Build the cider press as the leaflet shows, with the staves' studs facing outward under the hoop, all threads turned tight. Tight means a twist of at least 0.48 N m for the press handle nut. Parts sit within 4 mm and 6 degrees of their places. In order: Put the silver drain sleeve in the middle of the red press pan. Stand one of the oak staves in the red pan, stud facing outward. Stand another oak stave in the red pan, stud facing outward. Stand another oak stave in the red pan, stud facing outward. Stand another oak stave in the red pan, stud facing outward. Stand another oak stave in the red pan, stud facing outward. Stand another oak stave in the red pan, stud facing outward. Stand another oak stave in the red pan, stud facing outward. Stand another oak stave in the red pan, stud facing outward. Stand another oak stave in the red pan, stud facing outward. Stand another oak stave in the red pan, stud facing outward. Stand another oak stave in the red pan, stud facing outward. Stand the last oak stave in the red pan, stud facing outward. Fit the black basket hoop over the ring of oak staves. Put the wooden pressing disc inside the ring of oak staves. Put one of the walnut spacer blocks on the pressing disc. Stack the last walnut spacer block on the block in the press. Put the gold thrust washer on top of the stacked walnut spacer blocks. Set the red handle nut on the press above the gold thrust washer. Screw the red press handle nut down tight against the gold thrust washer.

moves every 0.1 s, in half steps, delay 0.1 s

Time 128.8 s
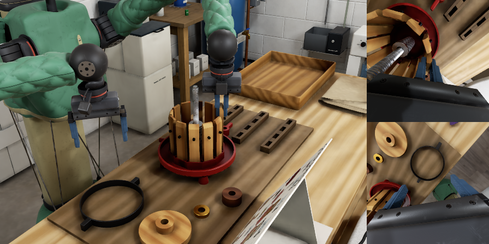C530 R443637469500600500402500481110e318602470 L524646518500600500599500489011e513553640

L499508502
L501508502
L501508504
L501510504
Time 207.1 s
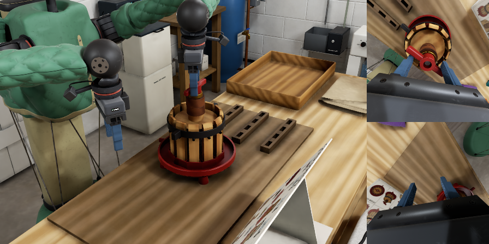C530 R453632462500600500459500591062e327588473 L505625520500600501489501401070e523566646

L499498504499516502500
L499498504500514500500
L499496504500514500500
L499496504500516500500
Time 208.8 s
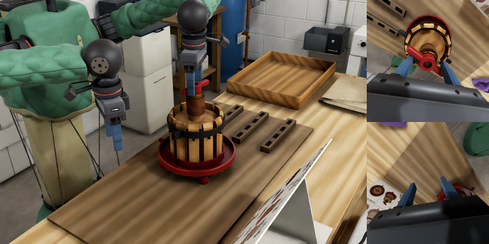C530 R453632461500600500459500591062e327588473 L505624520500600501471501404069e524568646

L500398515500498500500e479468494
L505398533498494499500e487468511
L513422556500490500500e501480534
L526452589500486500500e517492563
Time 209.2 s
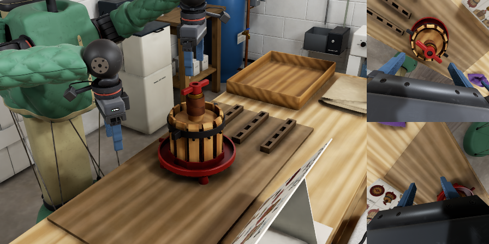C530 R453632461500600500459500591062e327588473 L505604524501600500473500404109e521559652

L533472616500482500500e526498591
L534484626499478502500e526504603
L533488630499478502500e526510605
L532490628500478500500e521514606
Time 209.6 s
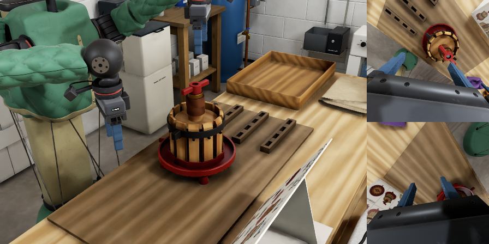C530 R453632462500600500459500591062e327588473 L512598547500600500487500401109e526558677

L528492620500480500500e515514598
L524492603502482501500
L523494586502484501500
L516496559500490500500
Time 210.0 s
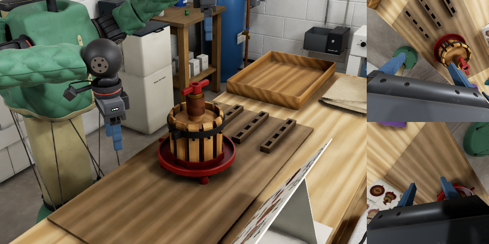C530 R453632462500600500459500591062e327589473 L518597571500600500501500400109e529560698

L508496536500494500500
L501496517
hold
hold
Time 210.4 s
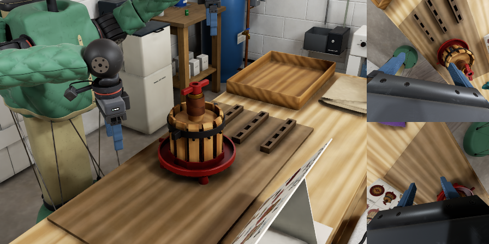C530 R453632462500600500459500591062e327589473 L520597577500600500505500400109e529561702

hold
hold
hold
hold
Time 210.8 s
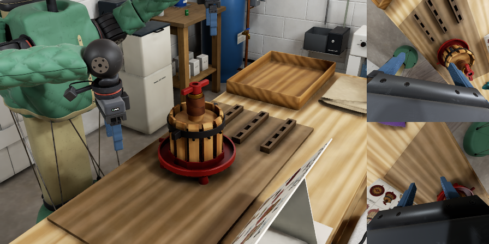C530 R453632462500600500459500591062e327588473 L520597577500600500505500400109e529561702

hold
hold
hold
hold
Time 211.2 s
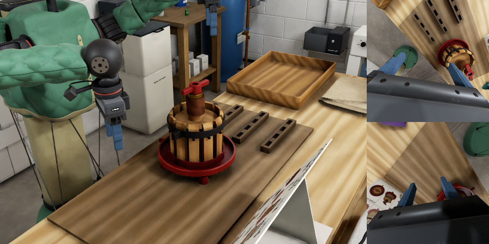C530 R453632462500600500459500591062e327588473 L520597577500600500505500400109e529561702

hold
hold
hold
hold
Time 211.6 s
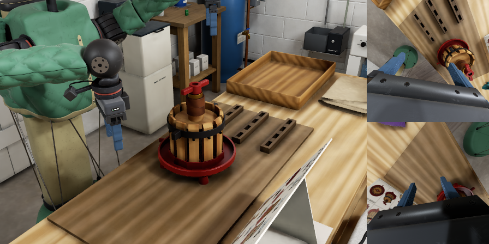C530 R453632462500600500459500591062e327588473 L520597577500600500505500400109e529561702

done
